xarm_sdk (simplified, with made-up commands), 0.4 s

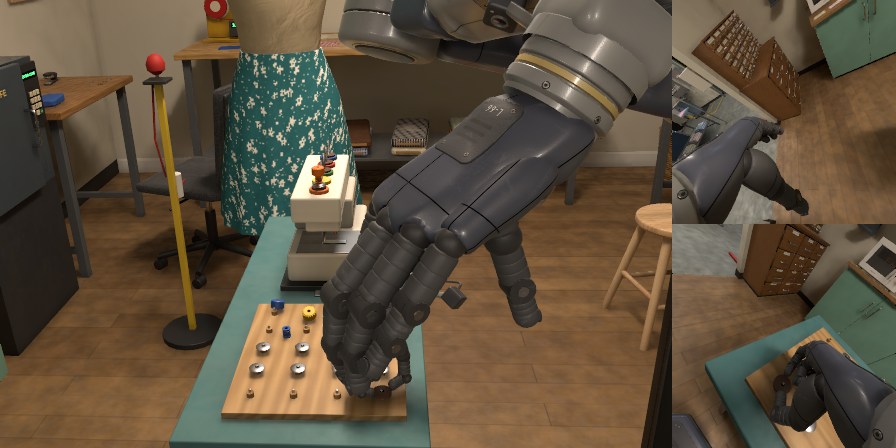R 376 -37 18, -5 12 -99, 93 38 0, 13, tips 17 25 107, 17 64 109, 7 43 74, -10 40 66, -21 39 59. L 379 470 451, 0 0 -100, -96 -29 0, 96, tips 15 12 123, 21 -106 124, 4 -106 125, -13 -107 122, -28 -104 102. Base. Camera 437 805 661, 0 -92 -39, -100 2 -4
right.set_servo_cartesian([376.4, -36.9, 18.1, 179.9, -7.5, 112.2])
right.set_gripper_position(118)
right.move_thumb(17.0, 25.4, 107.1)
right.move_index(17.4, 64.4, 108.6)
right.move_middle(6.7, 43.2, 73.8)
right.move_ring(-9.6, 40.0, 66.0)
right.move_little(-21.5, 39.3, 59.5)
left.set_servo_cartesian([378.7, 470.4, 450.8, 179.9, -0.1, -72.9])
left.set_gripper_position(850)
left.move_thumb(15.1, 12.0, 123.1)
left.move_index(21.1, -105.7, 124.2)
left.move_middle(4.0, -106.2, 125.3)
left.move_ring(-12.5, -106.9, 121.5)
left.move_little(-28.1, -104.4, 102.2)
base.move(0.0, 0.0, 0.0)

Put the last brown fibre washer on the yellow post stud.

right.set_servo_cartesian([376.3, -36.5, 23.2, 179.9, -7.5, 112.2])
right.set_gripper_position(0)
right.move_thumb(18.0, 34.5, 103.5)
right.move_index(19.5, 54.5, 104.0)
right.move_middle(6.7, 43.2, 69.6)
right.move_ring(-9.6, 40.0, 61.8)
right.move_little(-20.4, 40.4, 55.3)
left.set_servo_cartesian([378.8, 470.5, 450.7, 179.9, -0.1, -72.9])
